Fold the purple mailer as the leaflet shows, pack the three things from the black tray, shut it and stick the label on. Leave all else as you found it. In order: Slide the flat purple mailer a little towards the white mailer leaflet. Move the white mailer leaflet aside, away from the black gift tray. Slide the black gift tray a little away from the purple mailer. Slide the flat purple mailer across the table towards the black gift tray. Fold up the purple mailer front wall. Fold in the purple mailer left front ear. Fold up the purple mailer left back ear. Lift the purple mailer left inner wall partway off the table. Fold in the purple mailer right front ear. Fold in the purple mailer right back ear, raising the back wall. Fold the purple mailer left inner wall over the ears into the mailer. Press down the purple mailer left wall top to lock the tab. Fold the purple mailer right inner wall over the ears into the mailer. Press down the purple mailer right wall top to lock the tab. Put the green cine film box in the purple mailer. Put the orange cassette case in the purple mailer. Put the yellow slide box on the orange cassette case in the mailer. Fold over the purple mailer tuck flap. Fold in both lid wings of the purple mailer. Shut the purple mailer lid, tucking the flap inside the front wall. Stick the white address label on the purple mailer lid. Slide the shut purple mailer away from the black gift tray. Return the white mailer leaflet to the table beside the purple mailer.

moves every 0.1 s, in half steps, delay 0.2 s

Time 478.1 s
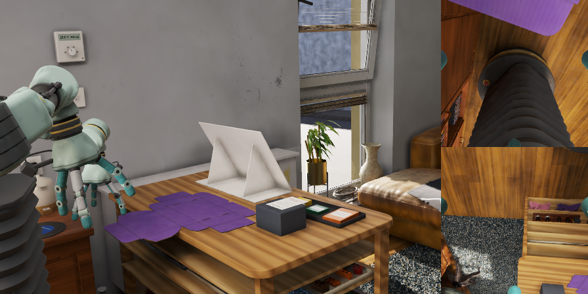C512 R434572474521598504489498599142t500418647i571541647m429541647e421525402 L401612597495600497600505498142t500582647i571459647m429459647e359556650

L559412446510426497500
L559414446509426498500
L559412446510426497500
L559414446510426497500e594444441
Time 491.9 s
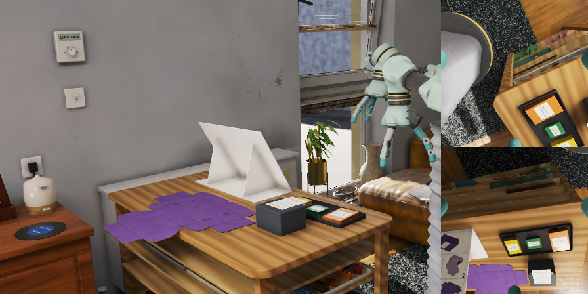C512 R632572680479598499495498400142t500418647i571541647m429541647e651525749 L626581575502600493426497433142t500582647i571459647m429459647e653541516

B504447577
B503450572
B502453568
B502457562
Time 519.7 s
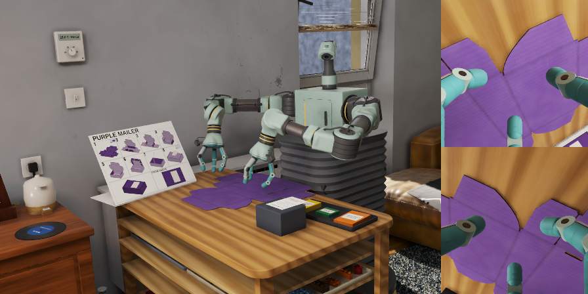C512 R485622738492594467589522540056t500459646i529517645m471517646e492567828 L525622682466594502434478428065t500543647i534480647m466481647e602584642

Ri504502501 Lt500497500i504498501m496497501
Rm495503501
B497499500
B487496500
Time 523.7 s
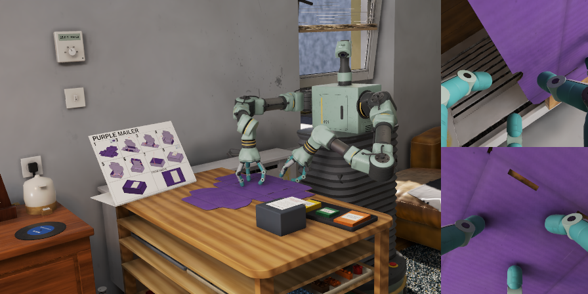C512 R525638735500600500581500558071t500457646i538522645m463522645e525568804 L565637749443575533432479430055t500535647i530482646m469482646e646617684

Rt500507500i490495500m508494500
Rt500510498i486492498m513491498
Ri486492499m512492499
Rt500507499i489494499m508494499
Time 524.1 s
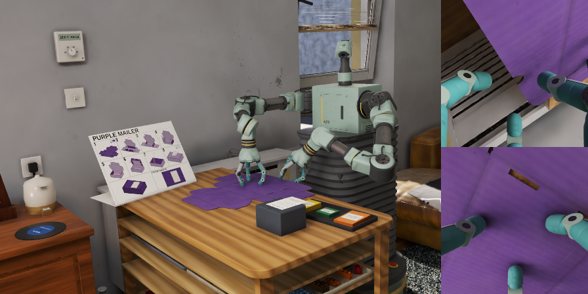C512 R525638735500600500581500558070t500458646i539522645m464522645e525569804 L565638749442575533432479430055t500535647i530482646m469482646e646618684

Rt500503500i496497501m501498501 L497502500
Rt500499501i500500502m497501502
Rt500498501i502501502m495502502
Rt500497501i503501502m494502502
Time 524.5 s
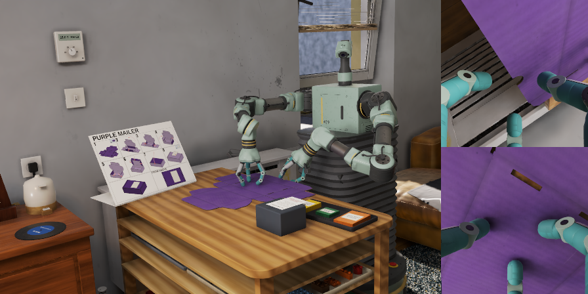C512 R524638735499600499581501558055t500463645i531518644m472517644e525569804 L565638749442575533432479430055t500535647i530482646m469482646e646618684

Ri504502503m494503503
Rm493503503
Rt500496502i505502503
Ri505503503 L495506497
Rm492504503 L485512492
L471514480
L457512470
L459500469t500497499i497502499m503502499
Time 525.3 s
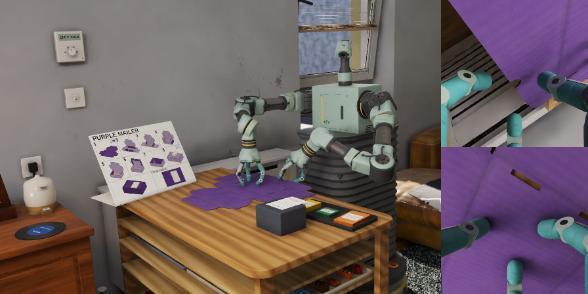C512 R524638735499600499581502558055t500462645i531518644m472517644e525569804 L563638748442575533432479430055t500535647i530482646m469482646e646618684

L472482479t500493498i492505498m508505498
L488466489t500498500i498501500m502501500
Rt500495501 L495454494t500490497i488507496m512507496
L491448489t500484494i479513491m519511491
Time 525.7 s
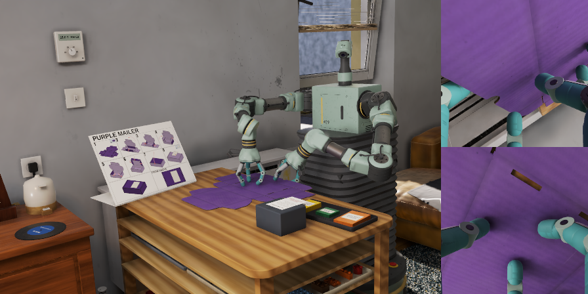C512 R524638735499600499581502558055t500462645i531518644m472517644e525569804 L558637744443575533432479430046t500531646i527483646m474485645e644616684

L484444484t500475488i468520481m530517482
Ri506503503 L472444476t500486494i475516486m517510490
L463450471i480512487m508505496
L458462459503498503500t500502503i493506497m498499504
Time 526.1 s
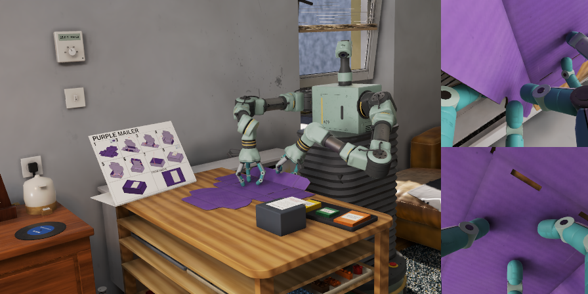C512 R524638735499600499581501558055t500462645i531518644m472517644e525569804 L556629742443575533432479430002t500510637i510493639m497498634e641611682

L459476451502494506500t500501504i498503501m497498506
L470490439504492507500t500505505i505500505m492495508
L483502429t500510505i516495508m486491509
L493512423t500509504i518494508
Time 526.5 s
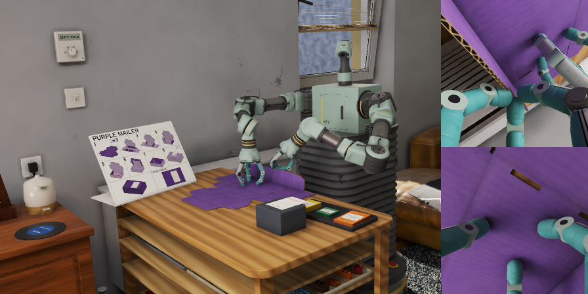C512 R524638735499600499581501558055t500462645i531518644m472517644e525569804 L550624736441573533433479429004t500512641i506492640m494497639e639608681

L500518425i521497508
L500520438i516498505
L499520452
L507512474t500501501i511502503
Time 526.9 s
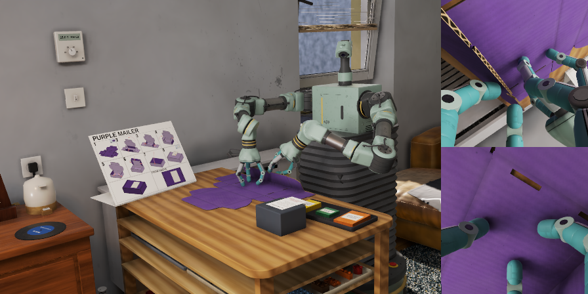C512 R524638735499600499581501558055t500462645i531518644m472517644e525569804 L549625724439572533435478427030t500522646i519483647m481489646e645608678

L523498496i509504502
L544490513i508506501
L562490524i507507500
L571500527i505507500
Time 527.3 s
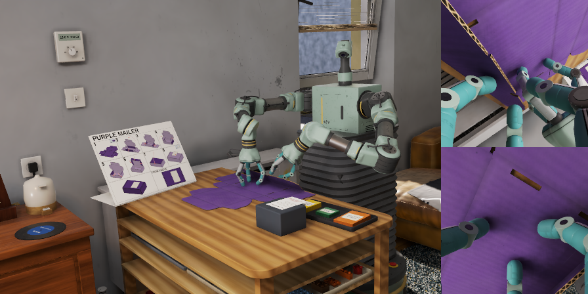C512 R524638735499600499581501558055t500462645i531518644m472517644e525569804 L551625721439572533435478427034t500523647i524483649m481489646e647608678

L574514524i502506499
L579514520498508501500t500494499i491504498m504502500
L585500518496524501500t500494500i492499498
L590486511493538504500t500495500m504502500
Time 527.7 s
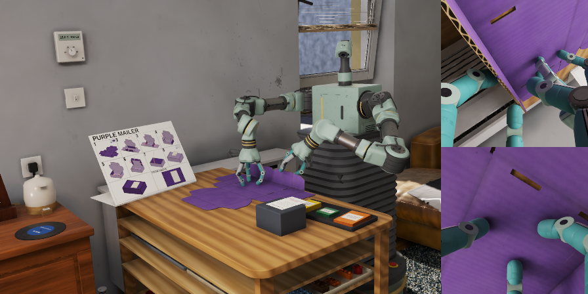C512 R524638735499600499581501558055t500462645i531518644m472517644e525569804 L564625725439572533435478427032t500522647i527490648m481489646e658608676

L593484496491548505500t500499500i496500499m501500500
L587498477489550506500t500493497i487507495m510506496
L576518457489552506500t500498500i496502500m502501500
L557540443488552505500i497502501
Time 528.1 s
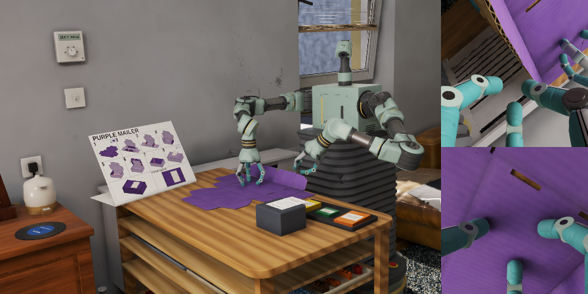C512 R524638735499600499581501558055t500462645i531518644m472517644e525569804 L577623726444572541423474442022t500517647i519489647m485491646e667605673

L533560434488552505500t500496498i494503497m505503497
L516562440491544505500t500501500i499500500m499499501
L503552456493534504500
L500534474
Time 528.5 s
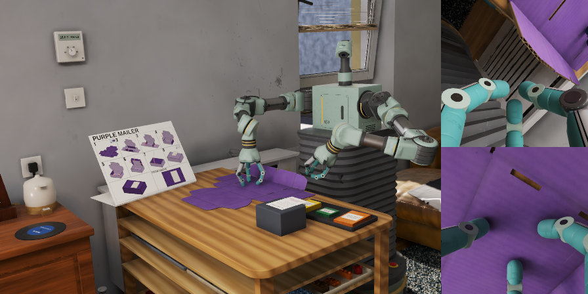C512 R524638735499600499581501558055t500462645i531518644m472517644e525569804 L586629717456574551411468468009t500512645i511494645m490494644e679600672

L498518488496510501500i501499501m498499501
hold
L497502500500502500500
L498502501
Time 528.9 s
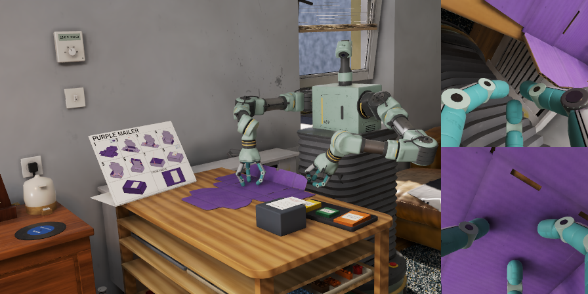C512 R524638735499600499581501558055t500462645i531518644m472517644e525569804 L587634713461574554408466479014t500515646i513492646m487492646e679600672

hold
hold
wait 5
L468502480
R501536507 L437498459
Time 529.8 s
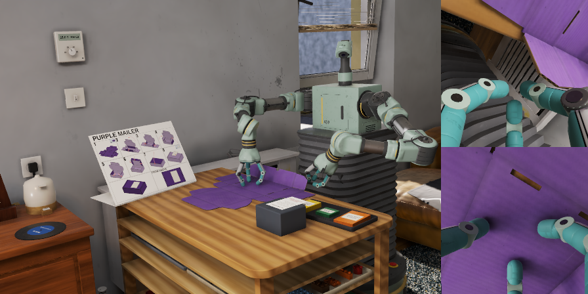C512 R524638735499600499581501558055t500462645i531518644m472517644e525569804 L587634713461574554408466480015t500515646i513492646m487492646e678600672

L410486447
L401474455t500501501
L395466480
L394466510
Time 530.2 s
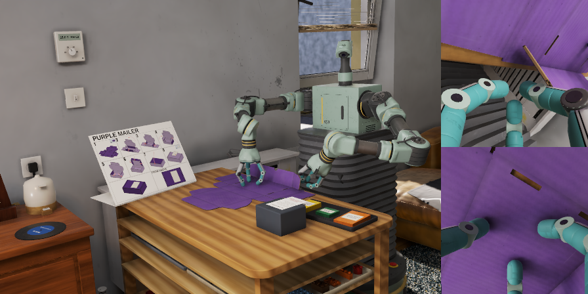C512 R524638735499600499581501558055t500462645i531518644m472517644e525569804 L575632706461574555408466480014t500515646i513492646m487492646e667600671

L402476545
L413488561t500505500i503499500m497498500
L436496527t500506500
L453496471497498500500i504498500m495499500
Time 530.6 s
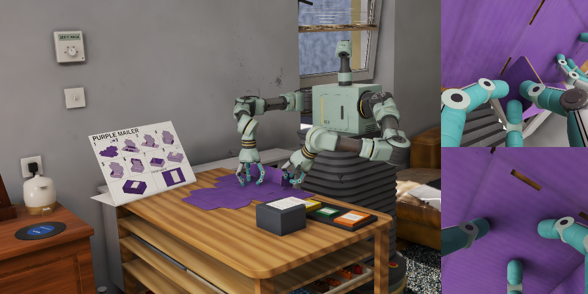C512 R524638735499600499581501558055t500462645i531518644m472517644e525569804 L560627710461574555408467480016t500516647i514492646m488491646e651599673

L466494419496488495500t500505500i505497500m492497500
L470494395492474491500t500503500m492497500
L471498389489454483500
L466500393485438476500m499499500
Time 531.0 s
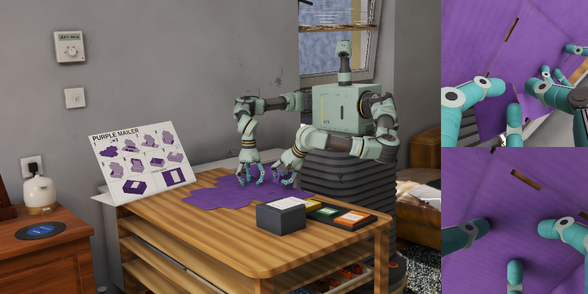C512 R524638735499600499581501558055t500462645i531518644m472517644e525569804 L553626704461575553408467478027t500522646i518490646m482489646e646597674

L460508398483426473500
L454518403481422471500m502501500
L447532411481422471500
L447542424483426473500
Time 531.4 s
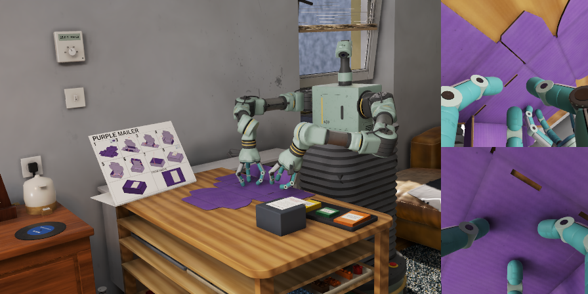C512 R524638735499600499581501558055t500462645i531518644m472517644e525569804 L547627686456584532417476450031t500523646i520489646m479488646e642591673

L461536449486448480500
L478522474491470489500
L492510491
hold
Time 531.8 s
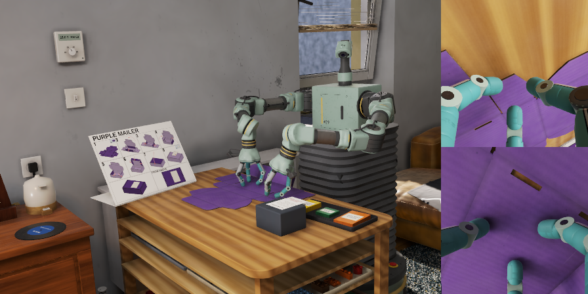C512 R524638735499600499581501558055t500462645i531518644m472517644e525569804 L540633674461592508438481424030t500523646i520489646m480489646e632587677

hold
hold
L495516507
L493528511
L489530515
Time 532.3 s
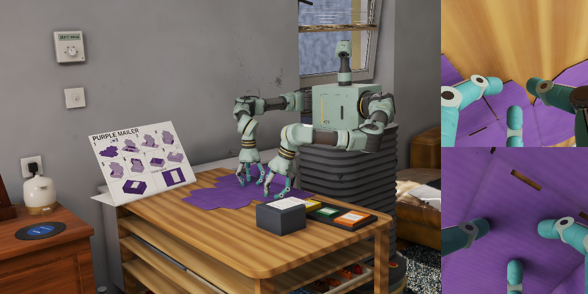C512 R524638735499600499581501558055t500462645i531518644m472517644e525569804 L540633673461592507439480423030t500523646i520489646m480489646e632587677

L489520515
L487512516
L488506517
L492504515501500504500
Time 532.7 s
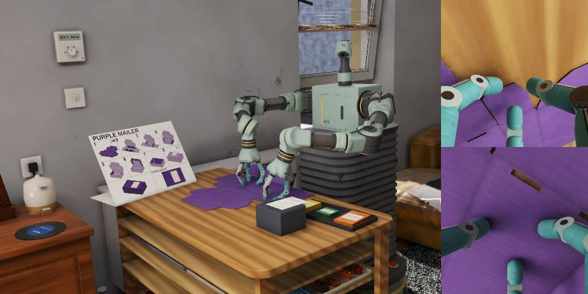C512 R524638735499600499581501558055t500462645i531518644m472517644e525569804 L538636675462592507439480423030t500523646i520489646m480489646e630590678

L495498509502500512500
L499492506505500522500
L501482504510502528500i497499500
L502474506514502533500
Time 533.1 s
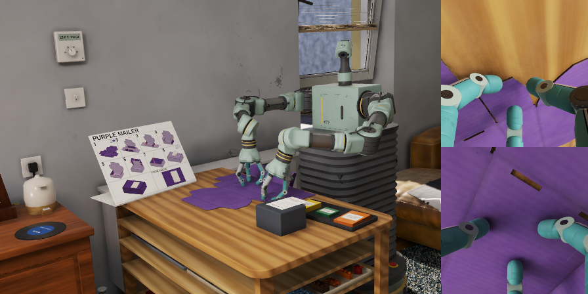C512 R524638735499600499581501558055t500462645i531518644m472517644e525569804 L537636677460591507440479423031t500523646i522489646m480489646e630590678

L498466510517502533500i494499499
L492462515517502527500i492499499
L484460524517504520500i490499498
L476462533515504511500i488500498
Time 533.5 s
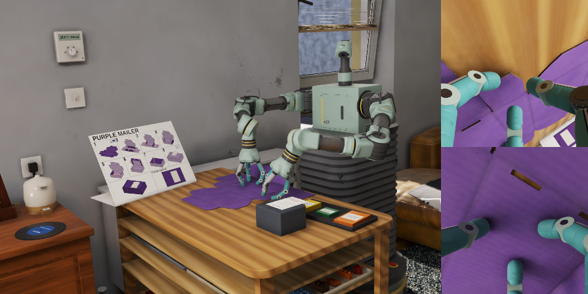C512 R524638735499600499581501558055t500462645i531518644m472517644e525569804 L538632677446583513443475422034t500523646i526489648m480489646e638595676

L466468544512508505500i486500497
L459478554512526505500i486499497
L457490561510544510500i488494499
L456502563509550511500i497491502
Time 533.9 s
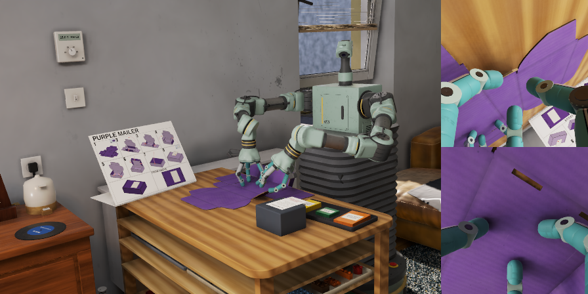C512 R524638735499600499582501558056t500461645i531518644m472516644e525569804 L535624681440577521443476422028t500523646i519495644m480489646e637594676

L457508561506542508500i504489505
R504538507 L460512559504526505500i510489507
L464508551i507493504
L480502527i506494503
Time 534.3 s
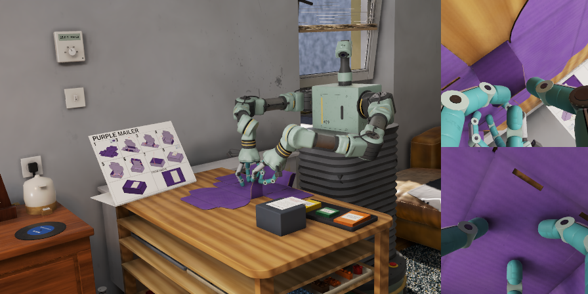C512 R524638735499600499581501558056t500461645i531518644m472517644e525569804 L528623692444573539426477437026t500523646i511488644m480489646e628594680

L500492497i505496501
L526488463
L548492439500498497500i504502500
L569502433503490485500i503503500
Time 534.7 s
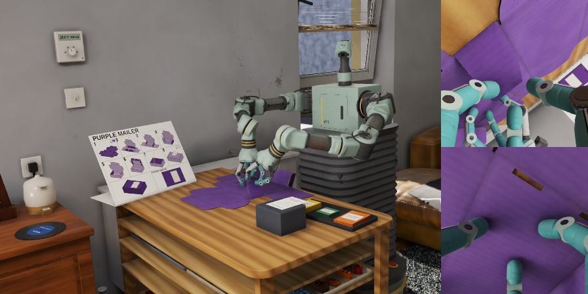C512 R524638735499600499581501558056t500461645i531518644m472517644e525569804 L525623695444572541424476439032t500523646i518482648m480489646e627594681

L584508438507480468500i501505499
L597510454510468450500i499505499
L604510466513460434500e531454477
L607514476514456426500e517454483
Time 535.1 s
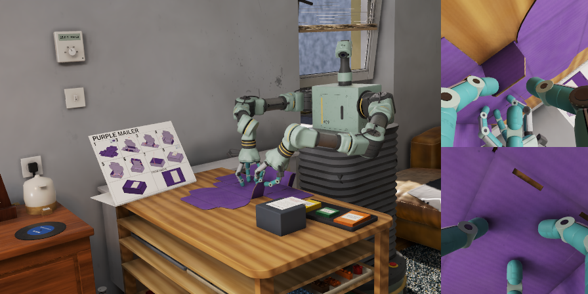C512 R524638735499600499581501558056t500461645i531518644m472517644e525569804 L535622686447575539426482436032t500523646i521485647m480489646e633591677

L607520482516454422500
L605528489517452421500
L602536491517452421500
L596540493516454425500
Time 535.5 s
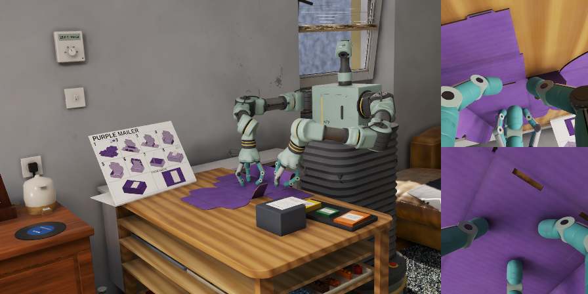C512 R524638735499600499581501558056t500461645i531518644m472517644e525569804 L555625680473589536445517418030t500523646i520488647m480489646e638584673

L584540495514458432500
L558528498509470451500
L531518500
hold
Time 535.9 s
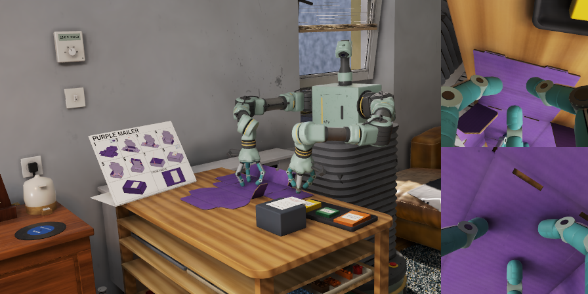C512 R524638735499600499582501558056t500461645i531518644m472517644e525569804 L571631679501591541480540411030t500523646i520488647m480489646e638581673

hold
hold
L498502501
L493510501500502500500
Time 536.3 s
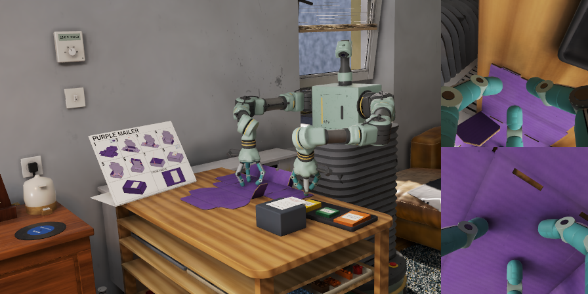C512 R524638735499600499582501558056t500461645i531518644m472517644e525569804 L574632679506591542487542410030t500523646i520488647m480489646e638581673

L486526499500504500500
L481534503500506500500
L481528508
L483516514
L486508517
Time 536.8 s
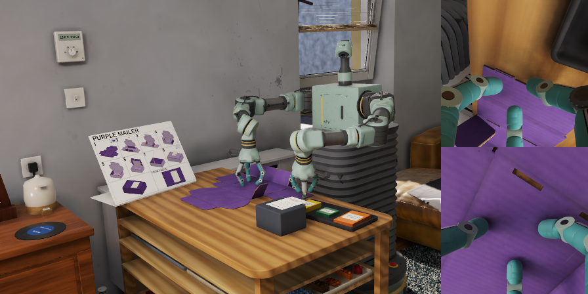C512 R524638735499600499582501558056t500461645i531518644m472517644e525569804 L572635679507591542485542411030t500523646i520488647m480489646e636582674

L489504515503496500500
L490502510509492498500
L491498508519486497500
L490492503530478499500
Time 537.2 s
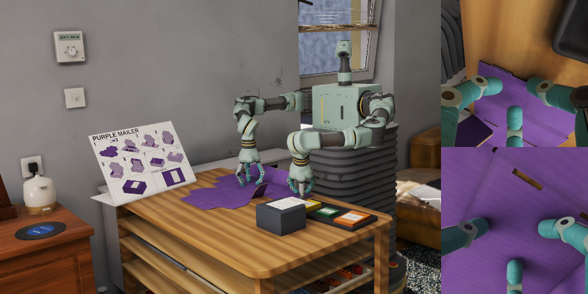C512 R524638735499600499582501558056t500461645i531518644m472517644e525569804 L570636681507590542486543411030t500523646i520488647m480489646e634583675

L488484502538472499500
L488478502543468501500
L488472502544468503500t500496499
L487468503546466506500t500495499
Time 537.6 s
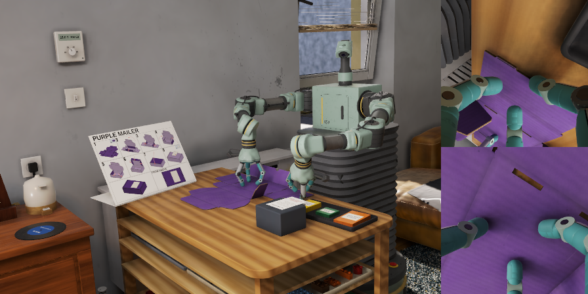C512 R524638735499600499582501558056t500461645i531518644m472517644e525569804 L569635681502583556498556417032t500526647i520488647m480489646e632584676

L488466507541470505500t500493499
L488464510529478507500t500492498
L486458517519484505500t500492498
L480448527517488504500t500493498
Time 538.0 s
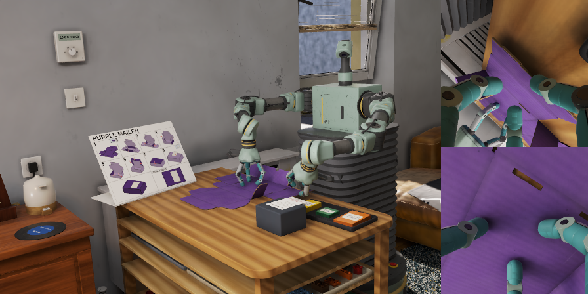C512 R524638735499600499582501558056t500461645i531518644m472517644e525569804 L568628680488567573512574434032t500525647i520488647m480489646e634586675

L474442537517488504500
L469440544518488506500
L464442551517488504500t500499500
L461444556517488504500t500501500
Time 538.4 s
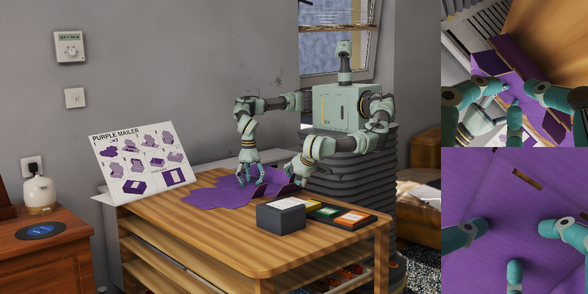C512 R524638735499600499582501558056t500461645i531518644m472517644e525569804 L565620684482562577514579440028t500519646i520488647m480489646e636586675

L456452565517488504500
L451462572515488506500t500502501
L448476575512488505500t500502501
L448488575508488504500t500503501e481542521
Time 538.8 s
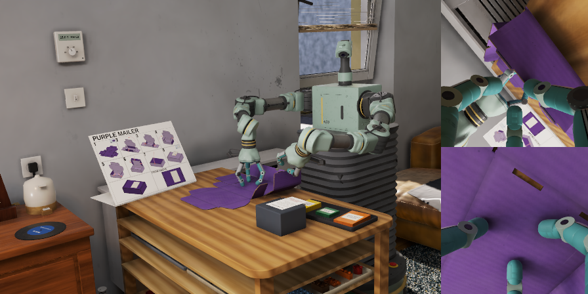C512 R524638735499600499582501558056t500461645i531518644m472517644e525569804 L558611693475554580516584448028t500520645i520488647m480489646e636588675

L449504571504486502500t500503501
L454516567503486500500t500503501
L464520553503488500500t500504501
L477516532
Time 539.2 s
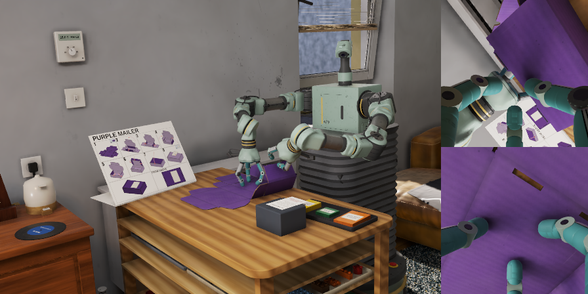C512 R524638735499600499582501558056t500461645i531518644m472517644e525569804 L550608705469551580518586453029t500521646i520488647m480489646e634595678

L489510515
Lt500504502
hold
hold
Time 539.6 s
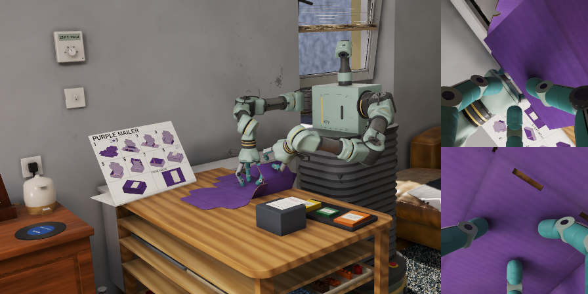C512 R524638735499600499581501558056t500461645i531518644m472517644e525569804 L547610710465550580520587454030t500522646i520488647m480489646e633599680

hold
hold
L512490483491498495500
L526476463482498491500
L541466443474504490500
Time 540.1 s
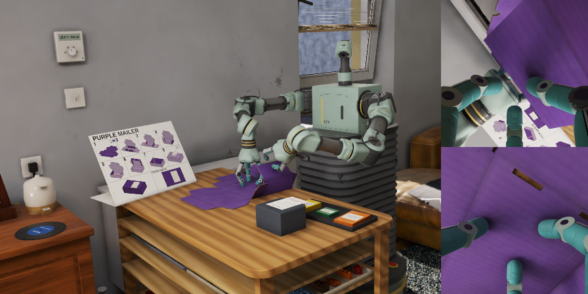C512 R524638735499600499582501558056t500461645i531518644m472517644e525569804 L547610710465550579520587454030t500523647i520488647m480489646e633599680

L549466436471512487500t500502500
L546456439466514487500
R504534507 L534448453460508483500t500504499i504498500m496498501
R504522507m491505503 L498466501455498480500t500512499i511494500m489494501
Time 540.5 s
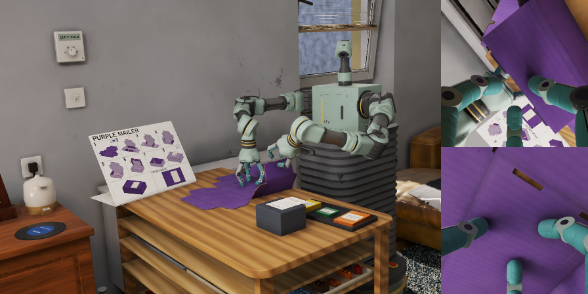C512 R524638735499600499582501558056t500461645i531518644m472517644e525569804 L553606701470562573523578442032t500526648i520488647m480489646e636587675

R505506509t500502502i500500503m499500503 L461496553451490476500t500518499i517490500m483490500
R501482517500502497500t500509502i493496503m506496503 L436528595450484471500t500513500
R497456528499508493500t500510501i492495502m507496502 L427546612449482472500
R490426542496526485500t500513500i490495501m510495501 L436568608450482474500
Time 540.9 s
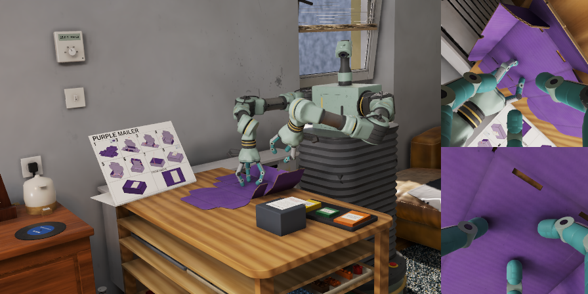C512 R524638735499600500581501558056t500461646i531518645m472516645e525568804 L554601699477578558529562427053t500537647i529483647m471484647e633578674

R486406556494542477500t500513500i489494500m511494500 L447588596448482475500
R486406571493556470500t500513500i490494500m505497500 L460610574448482475500
R485420585495562465500t500506500i495497500m505497500 L468620558450482474500e417518572
R484438599496566464500t500502499i498499499m502499499 L476614540455484477500
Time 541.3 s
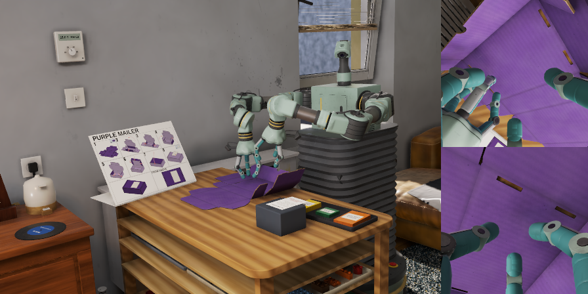C512 R523627741507600497589495545028t500477647i519511647m482510647e521562815 L543613716488595528546530417071t500543647i537478647m463479646e614576686

R487456610496566464500t500511495i485491492m517491492 L483594530465488482500
R492472619496566464500t500503500i498499500m502499500 L491560518478492489500
R501484621495564465500t500507497i490494495m509495495
R517494618495564465500t500496502i505503503m494503503 L503512503496498498500
